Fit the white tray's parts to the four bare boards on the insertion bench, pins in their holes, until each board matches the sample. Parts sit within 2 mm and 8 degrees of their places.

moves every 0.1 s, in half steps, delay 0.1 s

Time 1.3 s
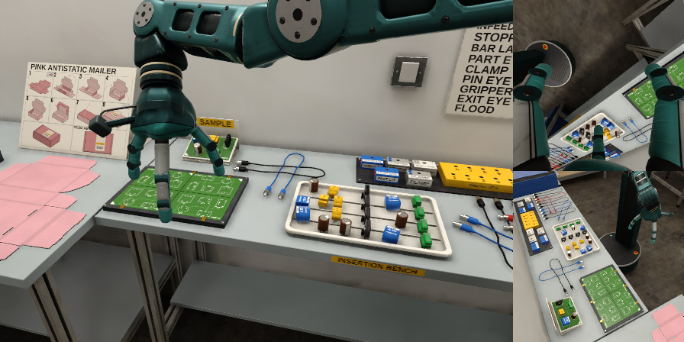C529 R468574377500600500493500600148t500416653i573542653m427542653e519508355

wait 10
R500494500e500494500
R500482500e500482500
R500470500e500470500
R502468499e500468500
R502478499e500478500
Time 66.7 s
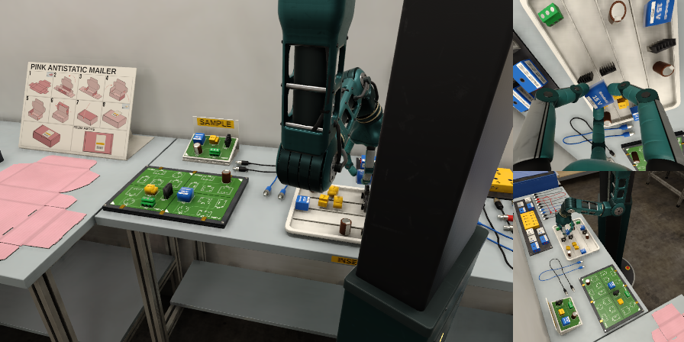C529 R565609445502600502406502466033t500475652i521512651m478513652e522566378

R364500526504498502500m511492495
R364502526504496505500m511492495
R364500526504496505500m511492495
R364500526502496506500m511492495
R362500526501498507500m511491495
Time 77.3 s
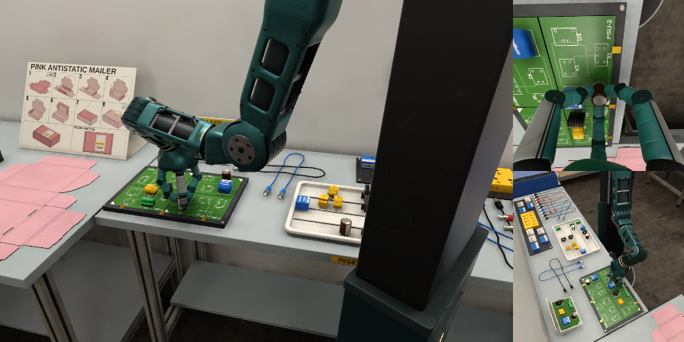C529 R455621436500600499430499429019t500483652i516509652m484509651e501562392

R500506500
hold
hold
hold
R500502500t500504498i493497497m506497497
Rt500501500i499500500m501500500
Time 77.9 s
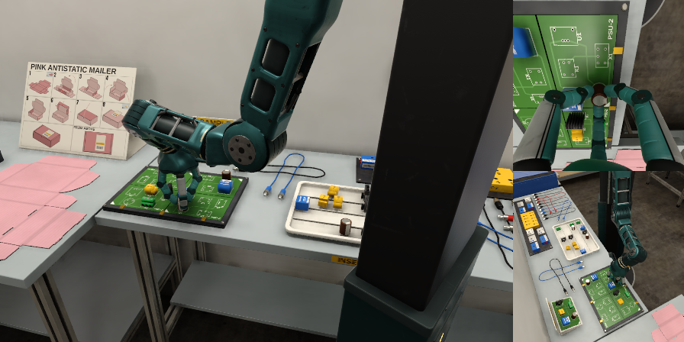C529 R455622436500600499430499428019t500483652i516509652m484509651e501562392

Rt500499500i501500500m499500500
Rt500498500i501501500m499501500
Rt500498500i502501500m498501500
R500498500t500497500i502501500m498501500
R500488500i502501500m498501500
R503474500t500497500
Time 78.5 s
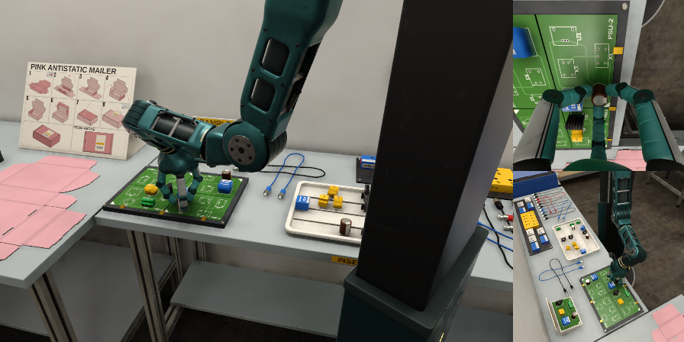C529 R455622436500600499430499428026t500480652i519511652m481511652e501562392

R513456497t500492500i506504500m493504500
R529446494499500498500t500490500i508505500m492505500
R561458488496502495500
R591480481496504495500
R618496476496508495500t500498500
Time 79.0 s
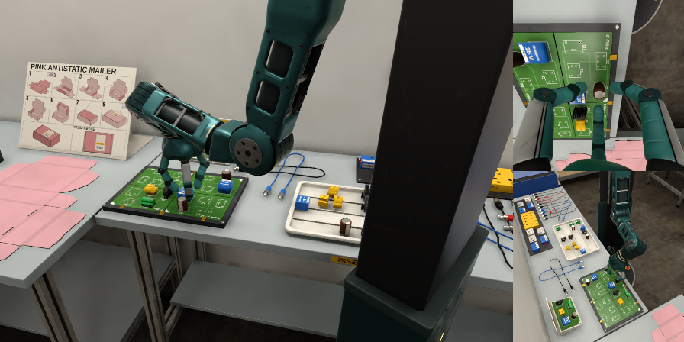C529 R461612435501600498430499428044t500470652i526515652m474515652e505563390

R631498472495514497500
R639498472493520495500
R640500470493528495500
R641502472495538497500
R643502471496550498500
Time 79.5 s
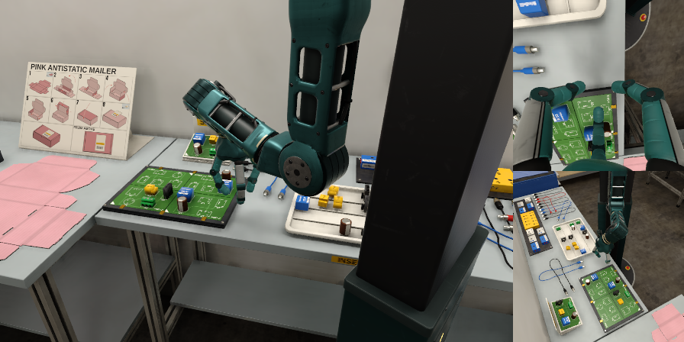C529 R495611428503600493421498439048t500468652i528516652m472516652e526565377

R643500471497560500500
R640500470499568498500
R633502468502570499500
R625502468503570497500
R623502466505568496500
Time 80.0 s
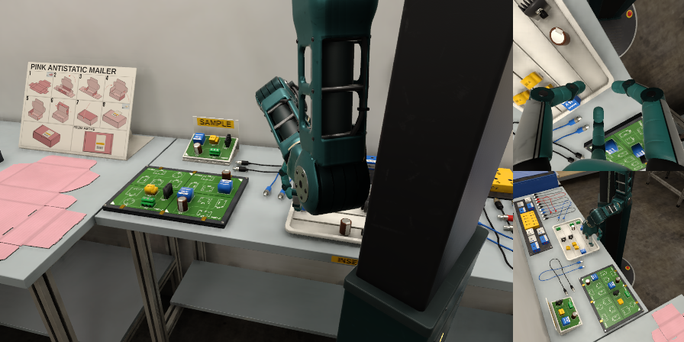C529 R533611419496600491400495494048t500468652i528516652m472516652e523563358

R626502466505564493500
R628502465506558492500
R628502465505548490500
R615508468505536490500
R587520476504524492500
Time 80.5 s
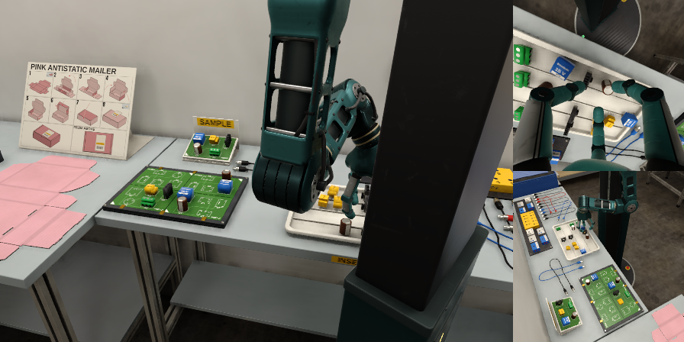C529 R564612410496600499410497542048t500468652i528516652m472516652e512564367

R556530486502514493500
R529530494
R510522499499502496500
R501512502
hold
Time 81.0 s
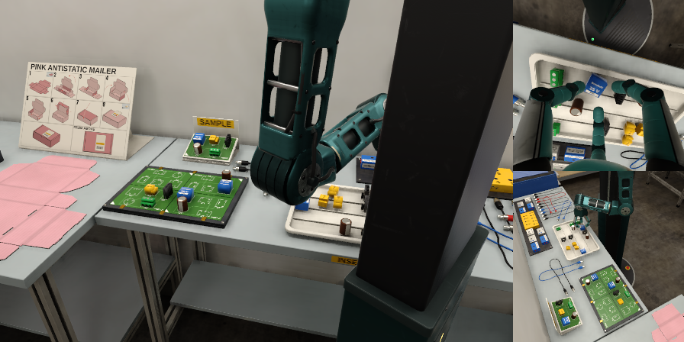C529 R575618408500600500414500550048t500468652i528516652m472516652e513565370

hold
hold
hold
R502504499
R503512500
R501526502500498500500
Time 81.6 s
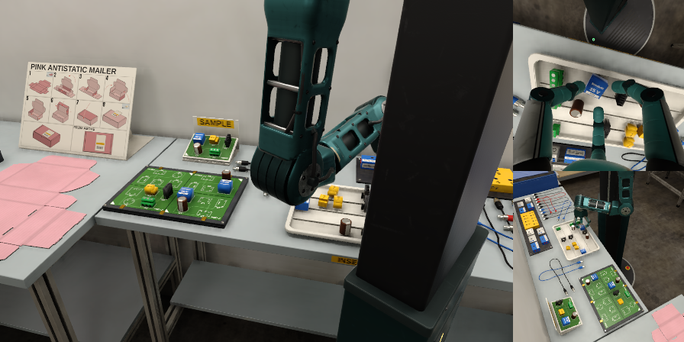C529 R575619408500600500414500550048t500468652i528516652m472516652e513565370

R501534502t500502500i498499500m501499500
R499530498t500505500i496498500m506497500
R500518500m508495500
R500508500t500504500i496498500m503498500
Rt500505500i497498500m503498500
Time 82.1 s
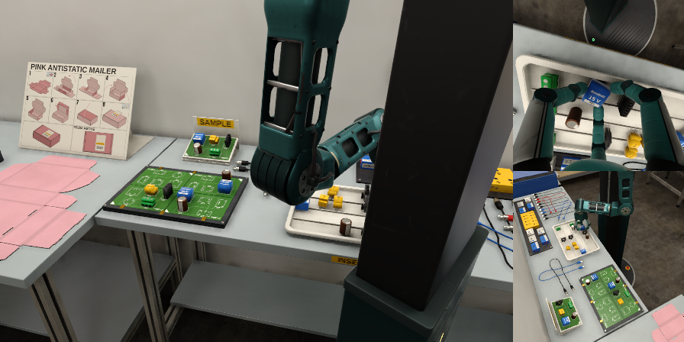C529 R575625408500600500413500550039t500472652i525514652m477513652e513565370

Rt500502500i499499500
Rt500505498i494496498m508496497
Rt500509496i488493495m513493494
Rt500510496i486492494m514492494
Rt500506498i491495497m508495497
hold
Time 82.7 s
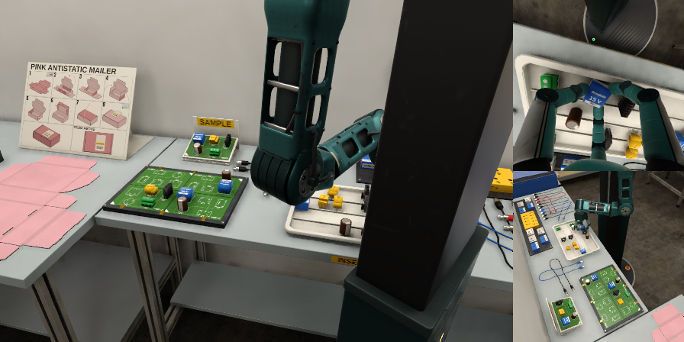C529 R575625408500600500413500550035t500474652i523513652m479512652e513565370

hold
R500490500
R499476498
R498450501
R495430504502504499500
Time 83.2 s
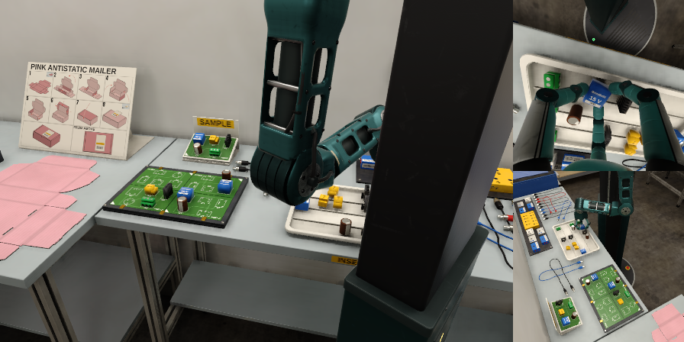C529 R575622408500600500413500550035t500474652i524514652m479512652e513565370

R489428512505510493500t500507497i489494495m510495496
R478444521509518489500t500508497i488494495m511494495
R460468536514526486500t500509496i487493494m513493494
R446486548521532485500i487493494m513493494
R435494560530532485500m513494495
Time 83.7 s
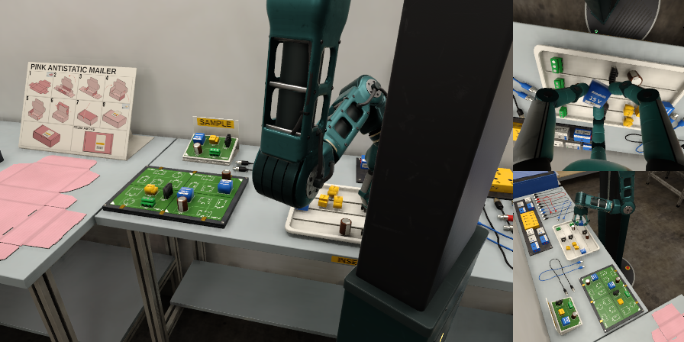C529 R568608415511599509424503565034t500475652i523513652m479512652e514564366

R428496566536528490500m513494495
R417496573541524496500
R409496575546518505500
R396496575545514517500
R386496570543510526500
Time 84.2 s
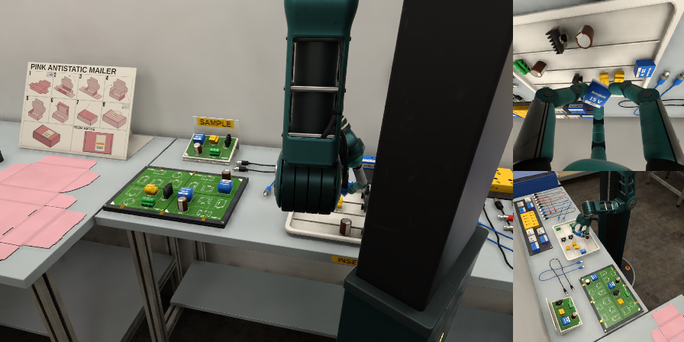C529 R549607432519591537437482576034t500475651i523513652m479512652e520563360

R376498558535508536500
R370500547529508544500
R366502537519510550500t500508497i487493494m513494494
R370504526508514553500i487493494m513494494
R374502518500518555500i487493494m513494494
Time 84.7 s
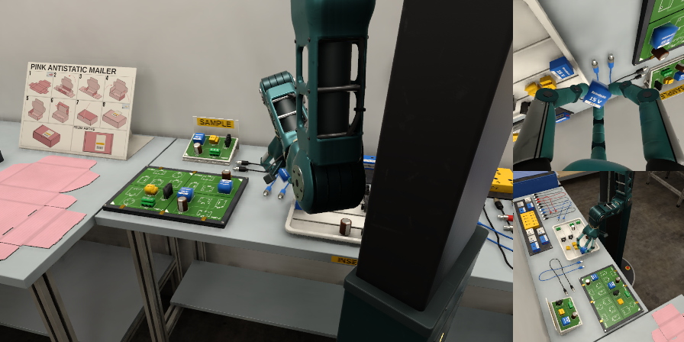C529 R513606445493581558461444573034t500475652i523513652m479512652e527564363

R380502513491520555500i487493494m513494494
R386500510484526553500i486493494m513494494
R393496507477530551500i486494494m513494494
R399496504469536544500i486494494m513494494
R402496505464540538500i486494494m513494494
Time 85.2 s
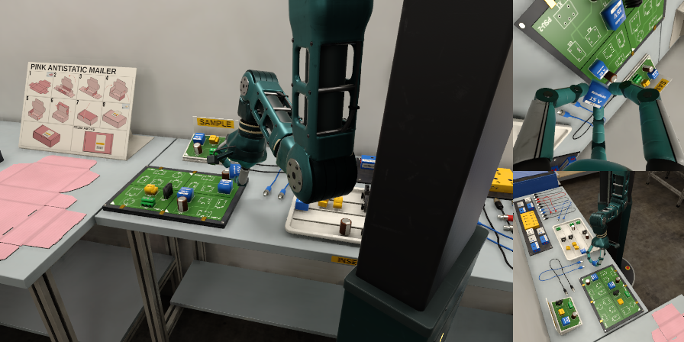C529 R487606447473581552500446584034t500475652i523513652m479512652e526565371

R406500506459546532500i486494494m513495494
R410502508457550526500i486494494m513495494
R413502508454554520500i486494494m513495494
R414502510455558515500i486494494m513495495
R415502511458562509500i486494494m513495495
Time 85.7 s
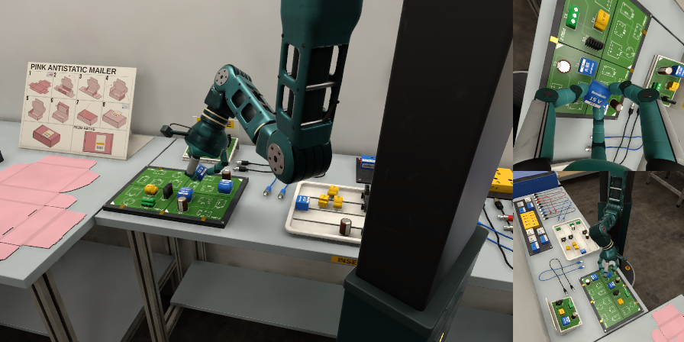C529 R464607448474591533547482587034t500475652i523513652m479512651e519565386

R415504514460564505500i486494494m513495495
R416502516463568500500i486494494m513495494
R416500519466570497500i486494494m513495494
R416500519471572496500i486494494m513495494
R416500521475574495500i486494494m513495495
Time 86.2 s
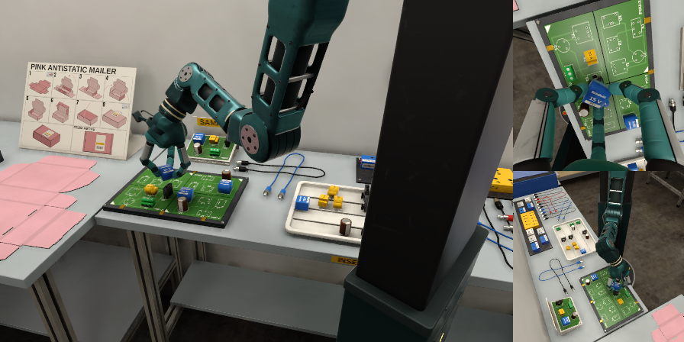C529 R441608451490599511591505542034t500475651i523513652m479512651e505561401

R414500523481576493500i486494494m513495495
R416504524486574493500i486494494m513495495
R424518522490566495500i486494494m513495495
R439534521493554495500i486494494m513495494
R460548515497536497500i486494494m513495494
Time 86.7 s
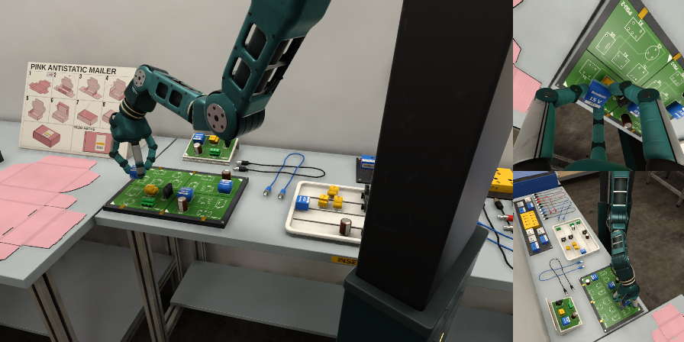C529 R423611455500600501599500488034t500475651i523513652m479512651e491555408

R479556510500520500500i486494494m513495494
R494546505501510502500i486494494m513495495
R498526504i486494494m513495495
R500510503i486494494m513495495
Ri486494494m514495495
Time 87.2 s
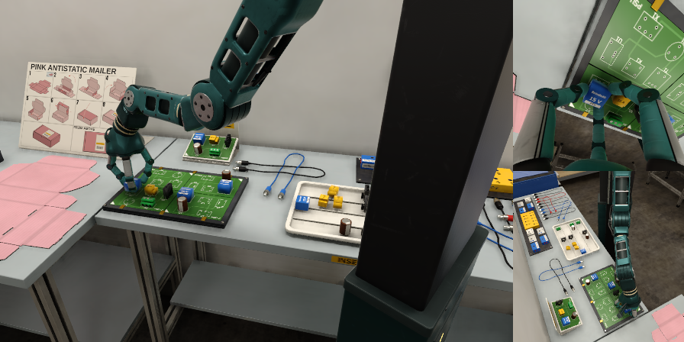C529 R419621456501600500597499474034t500475651i523513652m479512651e485551411

Ri486494494m514495495
Ri486494494m514495495
Ri486494494m514495494
R500502500i486494494m514496494
R500504500i486494494m514496494
R498506501i486494494m514496494
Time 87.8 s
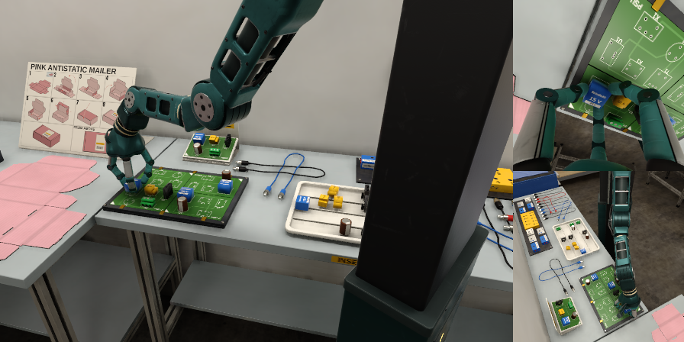C529 R419622456501600500597499474034t500475651i523513652m479512652e485551410

R498508501i486494494m514496494
R500506500i486494494m514496494
Ri486494494m514496494
Ri486494494m514496494
Ri485494494m514496494
Ri485494494m514496495
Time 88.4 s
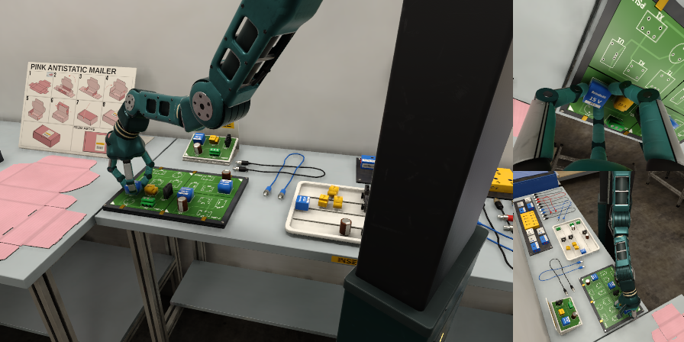C529 R419623456501600500597499474034t500475652i523513652m479512651e485550411

Ri485494494m514496495
Rt500506498i489496496m510497496
R500502500t500502500i496499499m504499499
Rt500499500i501500500m499500500
Rt500499500i501501500
Rt500498500i501501500m499501500
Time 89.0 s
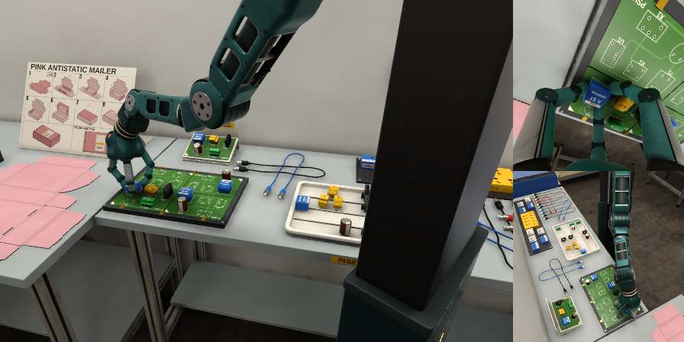C529 R419623456501600500597499474039t500473652i525514652m477513652e485550411

Rt500498500i502501500m498501500
R500498500t500497500i502501500m498501500
R500488500t500498500
R503476500t500502500i498499500m501499500
R514454498t500504500i496498500
R530440498
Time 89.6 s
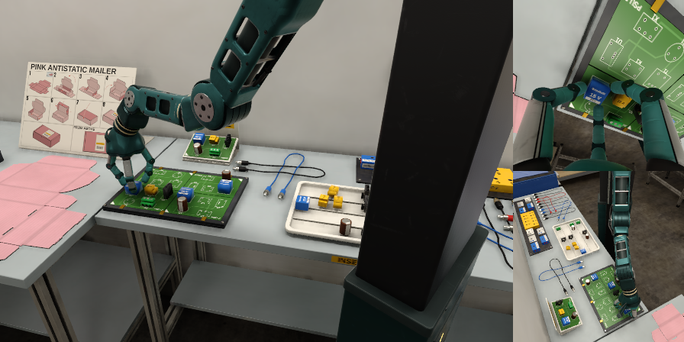C529 R419620456501600500597499474041t500471652i526515652m476514652e485551410

R562448499500502500500t500501500i499499500m502499500
R594472499500504500500t500504499i494497498m507496498
R622492499499506498500t500501500i499499500m501499500
R636498497499508498500t500504499i494497498m505497498
R642502495499510498500t500498501i502501501m497502501
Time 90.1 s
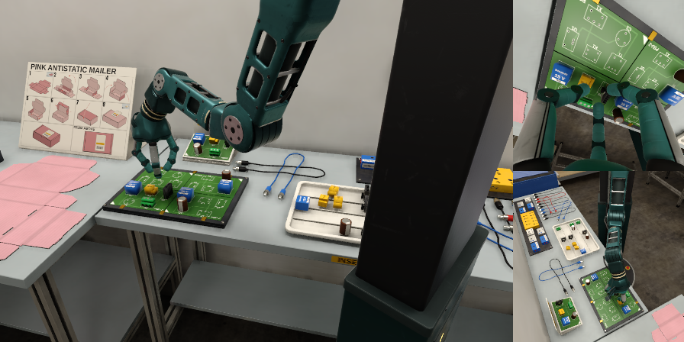C529 R444611456500600500596500470030t500476652i521512651m480511651e504561401

R644502496499512498500
R642502497499516498500
R642502497502518499500m498501501
R644502496500522497500
R642502497499526498500
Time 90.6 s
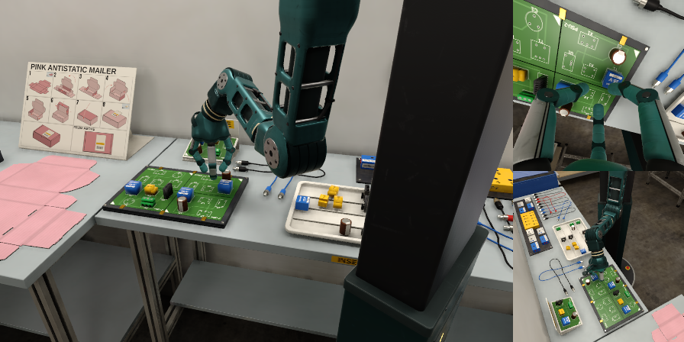C529 R477611455500600501591500459035t500474652i522513652m478513652e518565390

R642502497499530498500
R642502497500532497500
R644502496500534497500
R644502496499536498500
R642502497499538498500
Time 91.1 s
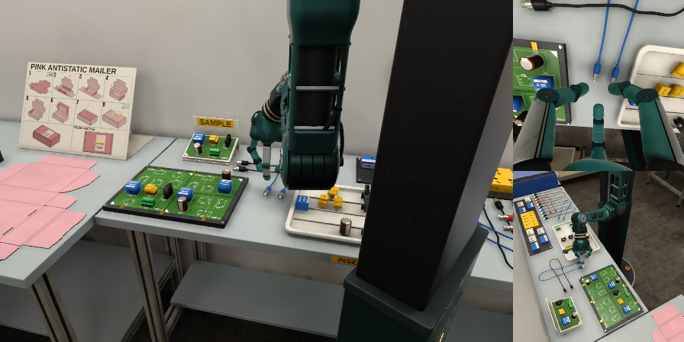C529 R513611455500600500577500436035t500474652i522513652m478513652e522566379

R642502497500538497500
R638502499500536497500
R626504498500532497500
R598518498499524498500
R567532498499516498500
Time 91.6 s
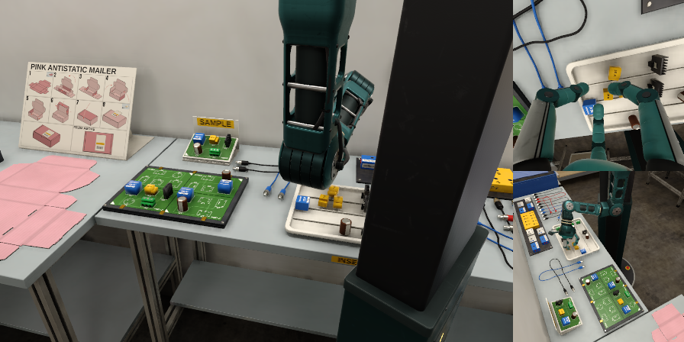C529 R548613454499600500553501415035t500474652i522513652m478513652e524566383

R536532499
R514524501500504497500
hold
R500506500
hold
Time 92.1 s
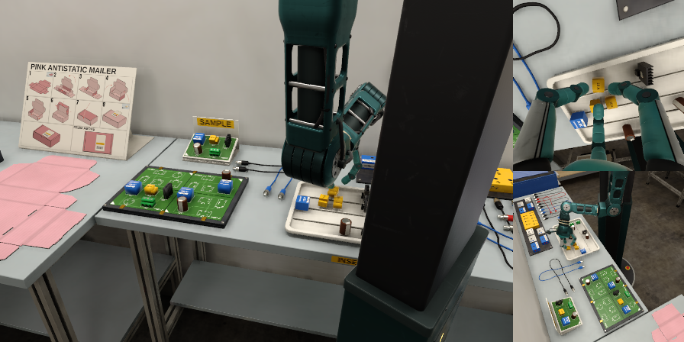C529 R553618454500600500549500413035t500474652i522513652m478513652e525565384

hold
hold
R500504500500498500500
R499512498
R499524498500498500500
R499534498t500503500i498499500m502499500
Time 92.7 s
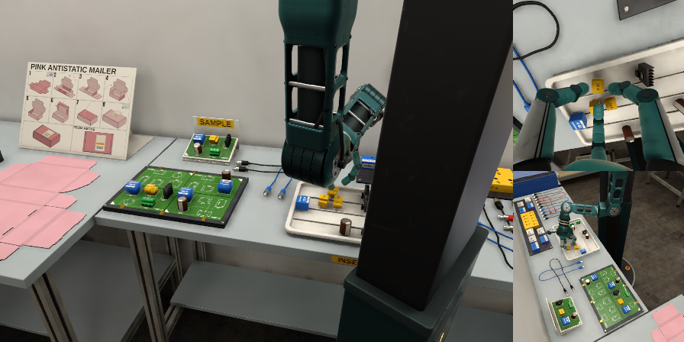C529 R553619454500600500550500413035t500474652i522513652m478513652e525565384

R500530500t500505500i496498500m504497500
R500518500t500505500
R500508500t500505500i496498500m504497500
Ri496498500m504498500
Rt500502499i497499499m503498499
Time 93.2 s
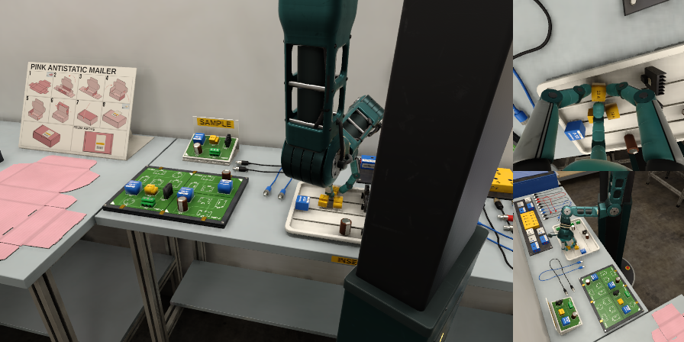C529 R553625454500600500550500414026t500479653i519511652m482511653e525565384

Rt500507497i491495496m508495496
Rt500511494i486492492m514492492
Rt500512494i486492492
Rt500513494i485491492
hold
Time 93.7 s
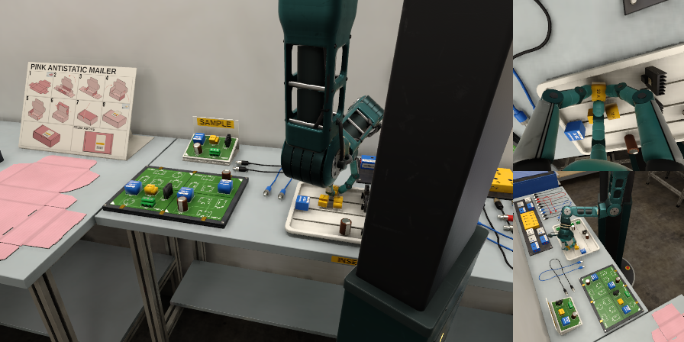C529 R553625454500600500550500414019t500481652i517510651m486508650e525565383

Ri485491492
Ri485491492
R500498500
R500490500
R498476501i485490492
R493450501500496500500i485490492m510494495
R480430498502488499500i486490492
R455432496503472500500i486490492
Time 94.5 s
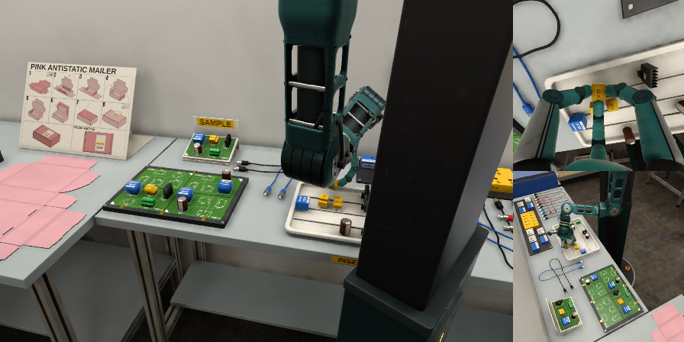C529 R551616454501600501553500415019t500481652i517510651m487508651e525566383

R424450494503454500500i486489492
R396472491501436502500i486489492
R377490489500424500500i486489492
R368498489501416502500i486489492
R366502488501414502500i486489492
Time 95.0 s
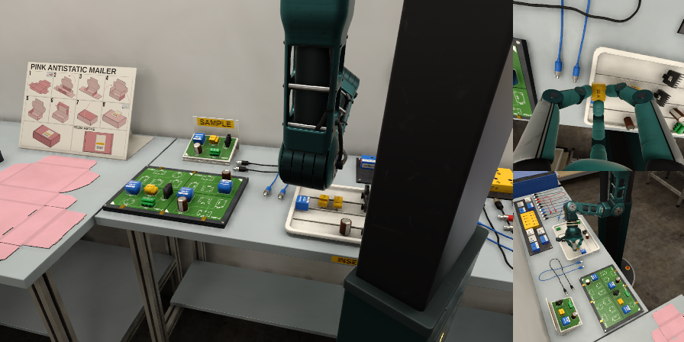C529 R525609451500600503590501457019t500481652i517510651m487508651e523566380

R366502488501412502500i486488492
R366500488501410502500i486488492
R366500490500412503500i486488492
R366500490497414503500i486488491
R368502489497418503500t501513494i486488491m509494495
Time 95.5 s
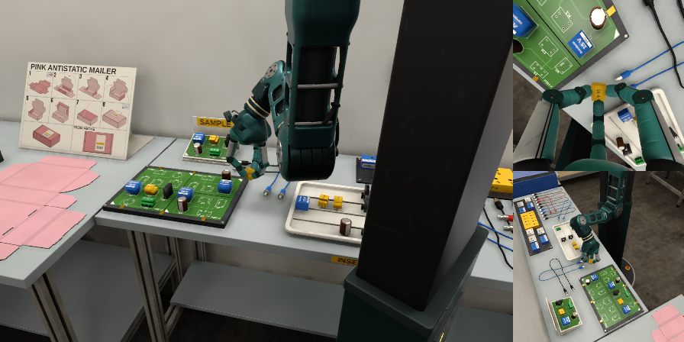C529 R491609448499600502594500533019t500481652i517510651m487508651e521565389

R377504489496426501500i486488491m509494495
R403518491494442500500t501513494i487487491m509494495
R430534494494458500500t501513494i487487491
R462552495497476500500t501513494i487487491
R485558497i487487492m509494496
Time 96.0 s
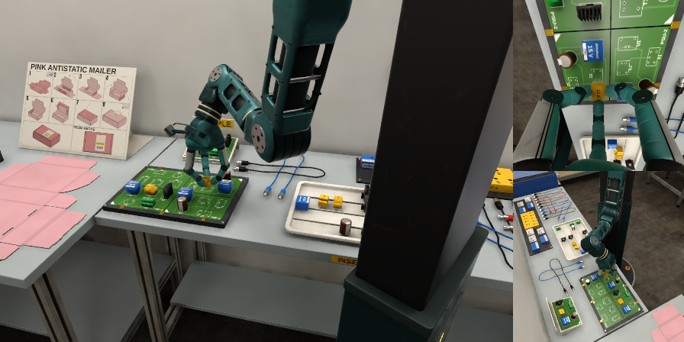C529 R469615446500600498570501572019t500481652i517510651m486508651e512562401

R497544500t501514494i487487492m509494496
R500526500t501514494i487487492m509494496
Rt501514494i486487491m509494495
R500504500t501513494i486487491m508494495
Rt501512494i487487492m508495496
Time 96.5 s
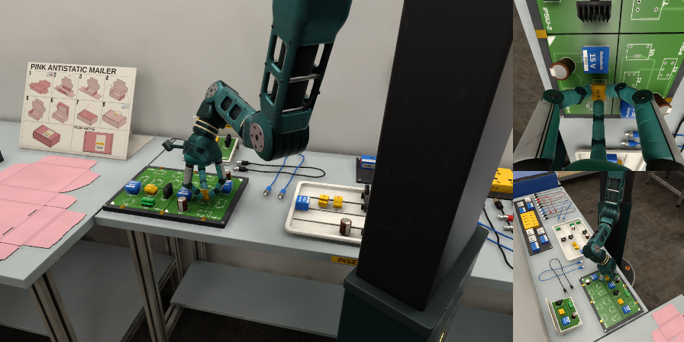C529 R468622445500600498569501572019t500481652i517510651m486508651e511562401

Rt501512494i488487492m507495496
Rt501512494i488487492m507495496
R500502500500498500500t501512495i487487492m507495497
R500504500502498499500t501513494i487486491m507495496
R500506500t501513494i487486491m507495496
R500508500t501512494i488487492m507495496
Rt501512495i488487492m506495497
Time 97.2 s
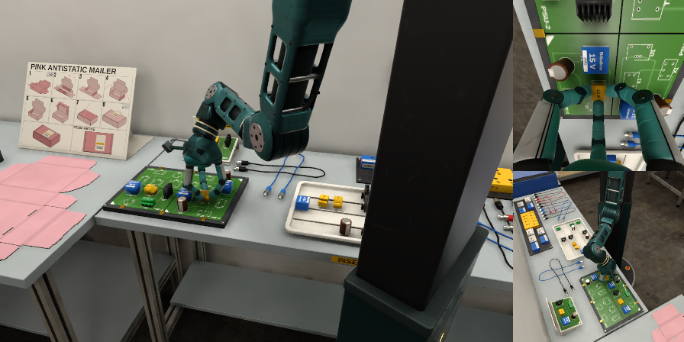C529 R469623445500600499569500573019t500481652i517510651m486508651e511562401

Rt501513494i487486492
Rt501513494i487486491
Rt501512494i488487492m506496497
Rt501512494i489487492m506496497
Rt501512494i488487492m505496497
Rt501509496i490491494m504497498
R500502500t500503499i497496498m501499499
Rt500499500i501500500m499500500
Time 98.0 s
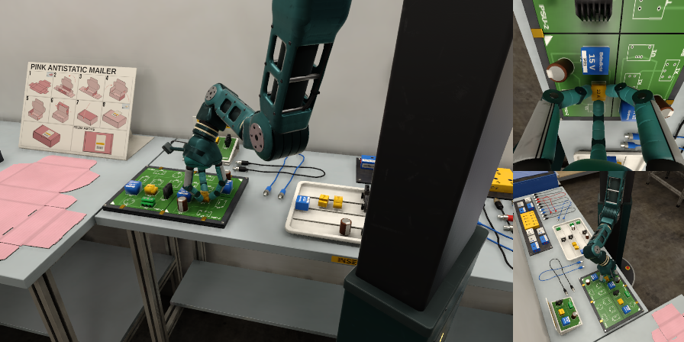C529 R469623446500600499569501573020t500481652i517510651m486508651e511562401

Rt500499500m499501500
Rt500498500i501501500m498501500
Rt500498500i502501500m498501500
R499498498t500496500i503502500m496502500
R499488498i503502500
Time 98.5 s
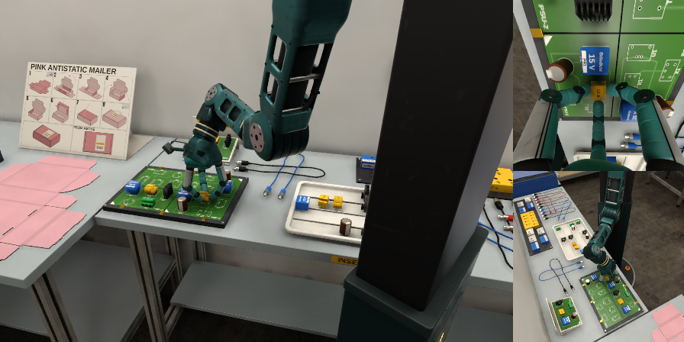C529 R469624446500600499569501573025t500478652i519511652m484509652e511562401

R502476499t500503500i499499501m500500501
R507454499501502502500
R520440499503508503500i497498501m501499501
R547450497505518503500i498499499m502499499
R580472492505528503500t500505498i493496497m507496497
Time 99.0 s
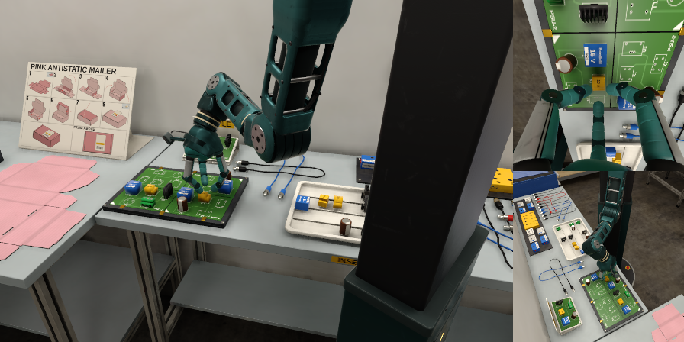C529 R471613445499600501571500570025t500480652i519511653m483510653e514563397

R612490489505540503500t500500501i498499500m499500500
R632498485504550502500t500499501m498501501
R639500484501556502500
R640500483500562500500t500499500
R642502485499566498500
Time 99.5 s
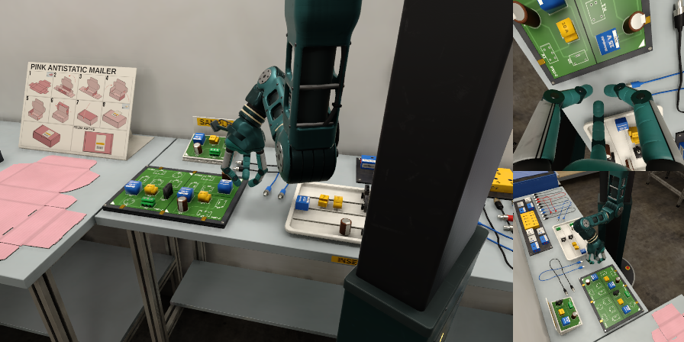C529 R502611443496600505593502536022t500480653i517510653m483510652e522566380

R642502485497570497500
R642502485496572495500
R640502486496574495500
R642502485495574497500
R642502485496570498500
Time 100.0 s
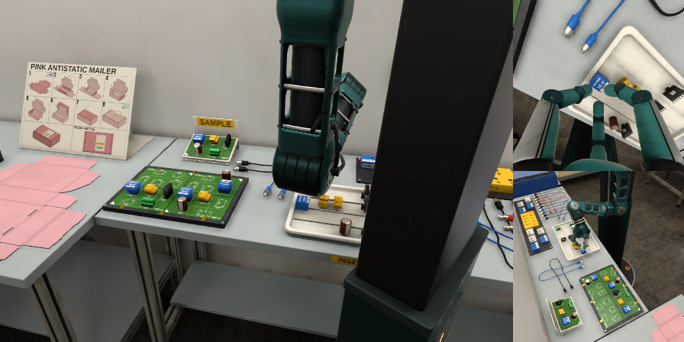C529 R537611439499600504597502474023t500480653i517510653m483510652e521566377

R637502486496564498500
R626504488496556498500
R597516491496542498500
R564530493497526500500
R533534496499514498500
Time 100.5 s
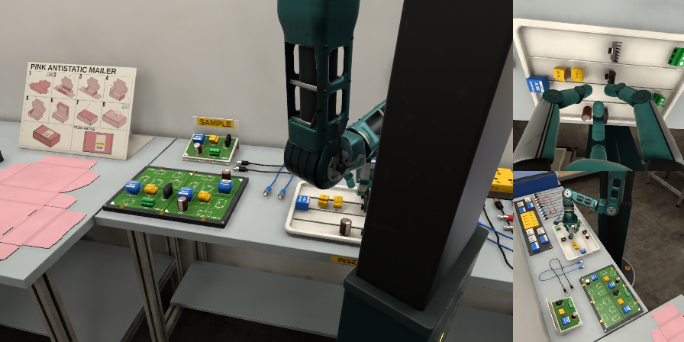C529 R566613436499600501575501434023t500480653i517510653m483510652e527565384

R514524498
R503514500
hold
hold
hold
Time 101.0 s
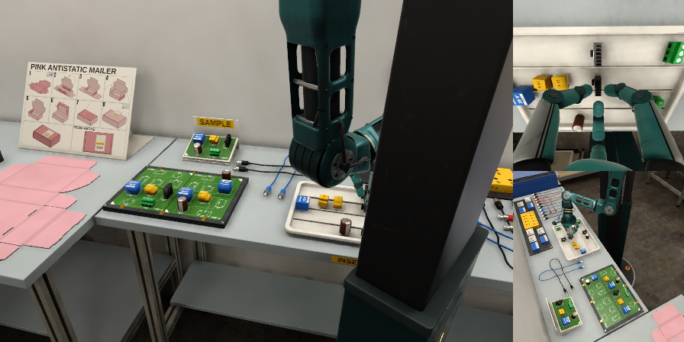C529 R570618435500600500571500430023t500480653i517510653m483510652e529565384

hold
R498506501
R498514501t500503500i497498500m502499500
R500520500t500505500i495497500m504498500
R500518500t500505500m504497500
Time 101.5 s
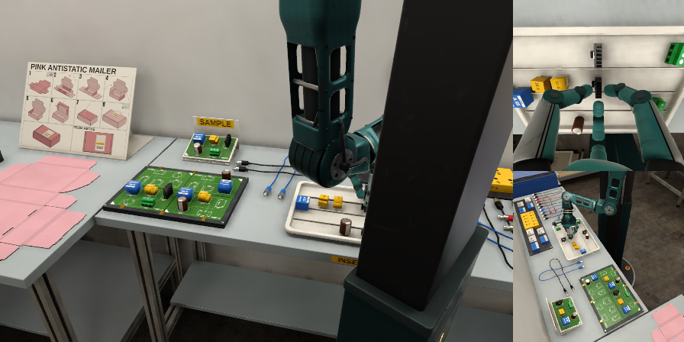C529 R570620435500600500571500430021t500481653i516509653m483510653e529565384

R500510500t500505500i496498500m504497500
R500504500t500503499i497498499m503498499
Rt500505497i493496496m507496496
Rt500505497i492495495
Rt500506498i491495496m507496497
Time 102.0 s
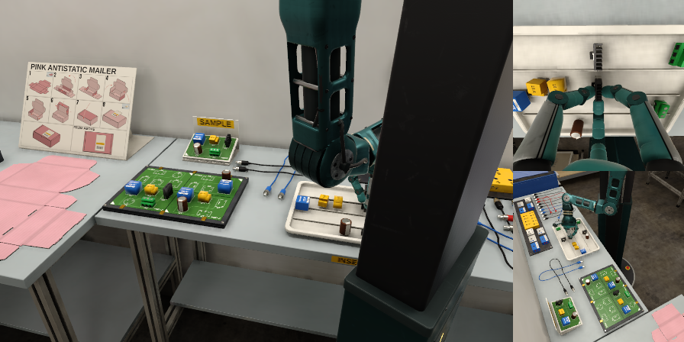C529 R570622435500600500571500430011t500486652i512507652m488507652e529565384

Rt500507497i491495496
Rm506496497
Ri491495495
hold
hold
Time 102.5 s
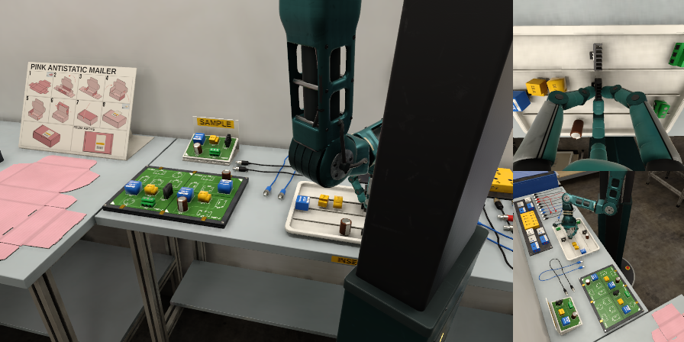C529 R570622435500600500571500430010t500486652i511507652m489507652e529565384

R500488500i491494495
R500474500
R497448500
R488428502t500508496i490494494m507496496
R466432503500502500500i490493494
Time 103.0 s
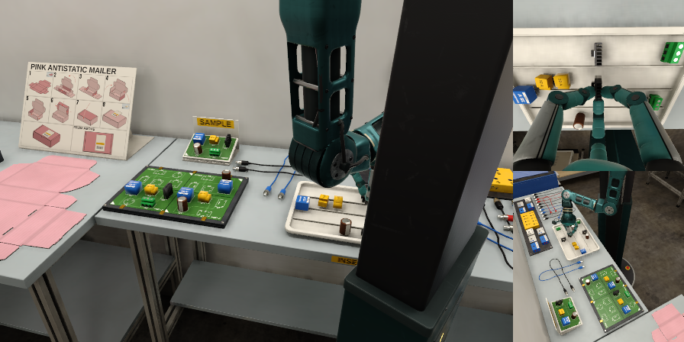C529 R569612435500600501571500430010t500486652i511506652m489506652e529565384

R437452503500504500500i490493494m508496496
R402476505501506502500i489493494
R376492505t500509496i489493494
R360500506501500502500i489492494
R358500505503496500500i489492494
